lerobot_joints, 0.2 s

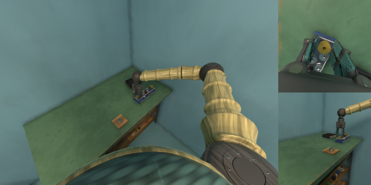R joints 80 48 77 95 81 70 -69, 757 -270 73, 0 0 -100, 88 47 0, 42. Torso joints 845. Base. Camera 124 -31 843, 63 -26 -73, -37 -93 0
{"j1.pos": 80.1, "j2.pos": 48.5, "j3.pos": 77.1, "j4.pos": 95.4, "j5.pos": 81.1, "j6.pos": 70.4, "j7.pos": -68.6, "grip.pos": 37, "t1.pos": 844.6, "forward.pos": 0.0, "left.pos": 0.0, "turn_left.pos": 0.0}

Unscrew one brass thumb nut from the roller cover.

{"j1.pos": 78.8, "j2.pos": 48.6, "j3.pos": 78.7, "j4.pos": 95.2, "j5.pos": 80.4, "j6.pos": 71.0, "j7.pos": -42.8, "grip.pos": 37, "t1.pos": 847.1, "forward.pos": 0.0, "left.pos": 0.0, "turn_left.pos": 0.0}
